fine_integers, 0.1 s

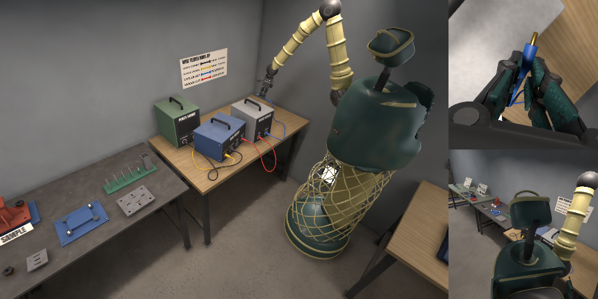R 497 -591 331, 13 -24 -96, -47 -87 15, 15. Base. Camera 1041 998 1124, -11 -76 -64, -99 14 1
49739,-59098,33086,28427,-6928,2688,1470,0,0,0

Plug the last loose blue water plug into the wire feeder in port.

46405,-53780,33047,27872,-7947,1520,14,-17,2,0
